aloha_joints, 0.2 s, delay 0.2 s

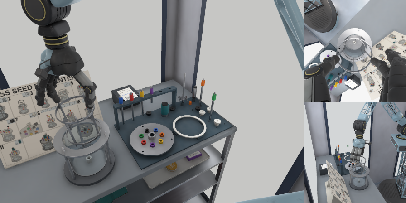R joints -10 38 44 97 -30 57 -2, 578 454 316, 0 2 -100, 40 92 2, 93, tips 0 -59 176, 30 95 176, 0 57 178, -30 99 175. Torso joints 647. Camera 2 285 690, 81 -12 -58, -16 -99 -1
[-0.173, 0.672, 0.772, 1.689, -0.531, 0.991, -0.029, 0.61, 0.000, -0.059, 0.176, 0.030, 0.095, 0.176, 0.000, 0.057, 0.178, -0.030, 0.099, 0.175, 0.647]

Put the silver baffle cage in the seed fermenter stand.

[-0.181, 0.686, 0.761, 1.691, -0.540, 0.974, -0.023, 0.51, 0.000, -0.037, 0.175, 0.030, 0.095, 0.176, 0.000, 0.025, 0.174, -0.030, 0.099, 0.175, 0.647]
